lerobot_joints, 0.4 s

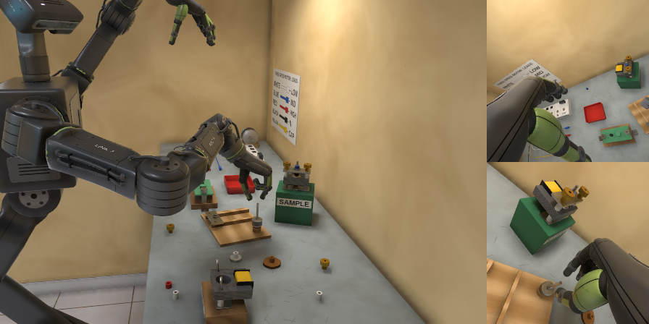R joints 74 42 -74 106 44 -83 68, 552 -167 118, 4 0 -100, 99 -11 4, 10, tips 15 29 124, 15 65 125, 6 44 74, -10 40 66, -22 39 60. L joints 143 19 -90 80 102 -103 68, 423 56 515, 0 0 -100, -99 -14 0, 96, tips 15 12 123, 21 -106 124, 4 -106 125, -13 -107 122, -28 -104 102. Torso joints 428. Base. Camera 234 -1060 530, 28 91 -32, 96 -29 2
{"right_j1.pos": 74.2, "right_j2.pos": 41.6, "right_j3.pos": -74.3, "right_j4.pos": 105.6, "right_j5.pos": 43.8, "right_j6.pos": -82.5, "right_j7.pos": 67.6, "right_grip.pos": 11, "right_thumb_x.pos": 15.0, "right_thumb_y.pos": 28.7, "right_thumb_z.pos": 124.0, "right_index_x.pos": 15.2, "right_index_y.pos": 64.5, "right_index_z.pos": 125.4, "right_middle_x.pos": 6.3, "right_middle_y.pos": 43.8, "right_middle_z.pos": 74.1, "right_ring_x.pos": -9.8, "right_ring_y.pos": 40.4, "right_ring_z.pos": 66.3, "right_little_x.pos": -21.7, "right_little_y.pos": 39.1, "right_little_z.pos": 59.6, "left_j1.pos": 143.5, "left_j2.pos": 19.1, "left_j3.pos": -89.5, "left_j4.pos": 80.3, "left_j5.pos": 102.3, "left_j6.pos": -103.0, "left_j7.pos": 68.4, "left_grip.pos": 100, "left_thumb_x.pos": 15.1, "left_thumb_y.pos": 12.0, "left_thumb_z.pos": 123.1, "left_index_x.pos": 21.1, "left_index_y.pos": -105.7, "left_index_z.pos": 124.2, "left_middle_x.pos": 4.0, "left_middle_y.pos": -106.2, "left_middle_z.pos": 125.3, "left_ring_x.pos": -12.5, "left_ring_y.pos": -106.9, "left_ring_z.pos": 121.5, "left_little_x.pos": -28.1, "left_little_y.pos": -104.4, "left_little_z.pos": 102.2, "t1.pos": 428.4, "forward.pos": 0.0, "left.pos": 0.0, "turn_left.pos": 0.0}

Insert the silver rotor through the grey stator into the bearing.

{"right_j1.pos": 72.0, "right_j2.pos": 42.1, "right_j3.pos": -74.9, "right_j4.pos": 104.2, "right_j5.pos": 42.2, "right_j6.pos": -79.4, "right_j7.pos": 66.8, "right_grip.pos": 11, "right_thumb_x.pos": 14.8, "right_thumb_y.pos": 28.5, "right_thumb_z.pos": 124.1, "right_index_x.pos": 14.8, "right_index_y.pos": 65.1, "right_index_z.pos": 125.5, "right_middle_x.pos": 6.4, "right_middle_y.pos": 43.7, "right_middle_z.pos": 73.6, "right_ring_x.pos": -9.8, "right_ring_y.pos": 40.4, "right_ring_z.pos": 66.4, "right_little_x.pos": -21.4, "right_little_y.pos": 39.1, "right_little_z.pos": 59.1, "left_j1.pos": 143.4, "left_j2.pos": 19.1, "left_j3.pos": -89.5, "left_j4.pos": 80.3, "left_j5.pos": 102.3, "left_j6.pos": -103.0, "left_j7.pos": 68.4, "left_grip.pos": 100, "left_thumb_x.pos": 15.1, "left_thumb_y.pos": 12.0, "left_thumb_z.pos": 123.1, "left_index_x.pos": 21.1, "left_index_y.pos": -105.7, "left_index_z.pos": 124.2, "left_middle_x.pos": 4.0, "left_middle_y.pos": -106.2, "left_middle_z.pos": 125.3, "left_ring_x.pos": -12.5, "left_ring_y.pos": -106.9, "left_ring_z.pos": 121.5, "left_little_x.pos": -28.1, "left_little_y.pos": -104.4, "left_little_z.pos": 102.2, "t1.pos": 428.4, "forward.pos": 0.0, "left.pos": 0.2, "turn_left.pos": 0.0}
